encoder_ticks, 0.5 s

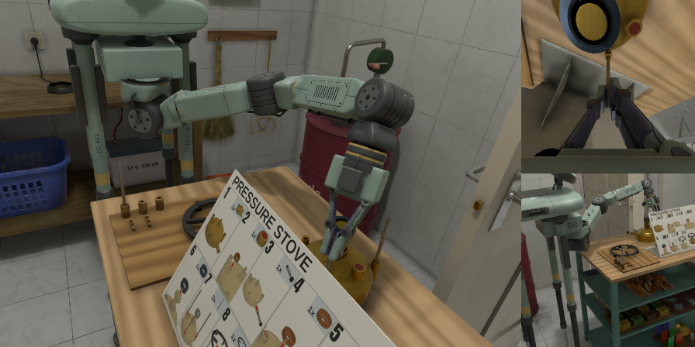R joints -50 109 89 52 54 88 -125, 874 153 169, 20 -38 -90, 88 48 0, 6. Torso joints 607. Base. Camera 1225 -196 563, -76 43 -49, 46 89 7
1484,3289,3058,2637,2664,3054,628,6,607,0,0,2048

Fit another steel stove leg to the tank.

1477,3280,3061,2655,2668,3040,626,0,607,0,0,2048
